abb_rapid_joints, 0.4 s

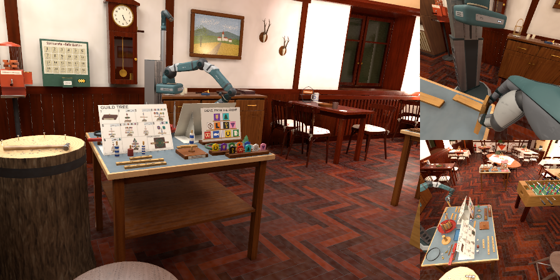R joints 21 69 62 89 -132, 492 -207 902, -36 -34 -87, -53 84 -11, 12, tips 15 27 124, 16 63 125, 6 44 69. Torso joints 724. Base. Camera 790 -2731 1311, -12 96 -25, 99 14 5
MoveAbsJ [21.4,69.1,62.3,89.4,-132.1], vmax, fine, tool0;
g_MoveTo 11.6;
Set_thumb [15.0,27.0,124.2];
Set_index [15.6,63.4,125.4];
Set_middle [6.2,43.8,68.9];
Set_torso [723.9];
Set_base [0.0,0.0,0.0];

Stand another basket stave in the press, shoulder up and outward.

MoveAbsJ [30.3,53.9,85.9,68.1,-111.0], vmax, fine, tool0;
g_MoveTo 0.0;
Set_thumb [16.1,41.1,120.7];
Set_index [17.4,49.2,120.7];
Set_middle [6.3,43.9,64.2];
